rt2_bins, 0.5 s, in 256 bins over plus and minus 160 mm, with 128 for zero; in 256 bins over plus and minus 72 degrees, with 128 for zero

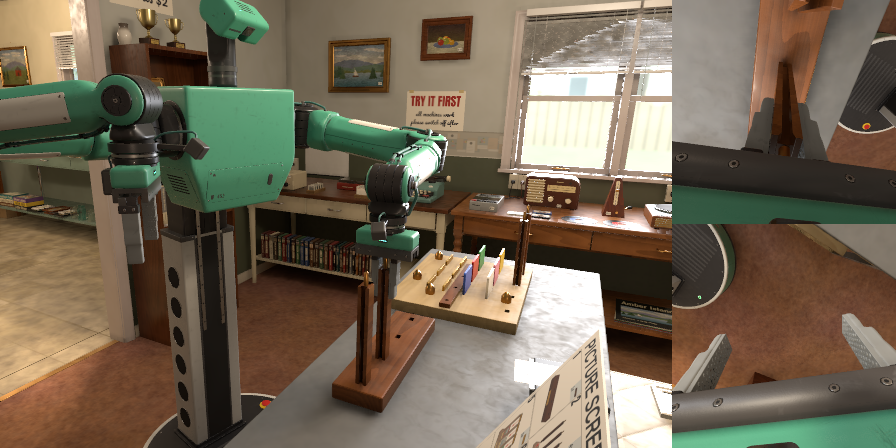R 436 -412 320, 0 0 -100, 82 -58 0, 110. L 607 -27 179, 0 0 -100, -96 -28 0, 20. Base. Camera 1106 -704 527, -66 71 -25, 73 68 1

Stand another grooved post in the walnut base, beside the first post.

0 128 128 128 128 128 128 0 128 128 126 128 128 128 254 128 128 128
